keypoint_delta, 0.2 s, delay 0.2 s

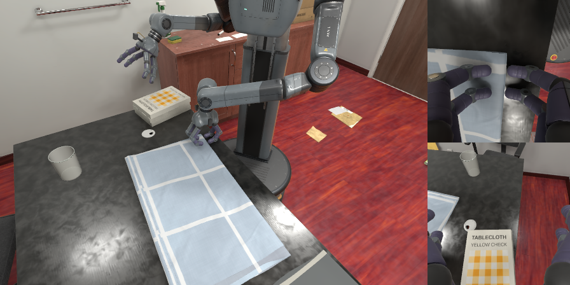R -373 541 1133, -54 69 -49, -67 0 74, 151, tips 22 -114 156, 22 114 160, -22 116 159, -22 -116 159. L -47 785 926, -8 100 -4, 89 9 45, 24, tips 22 22 156, 22 -21 156, -22 -22 156, -22 21 156. Camera 784, 0 65 76, 100 0 0

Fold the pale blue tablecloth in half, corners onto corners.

R500500500t500499501i500502498m500500500r500500500 L496500498489499494511501505t500494500i500508500m500507500r500494500
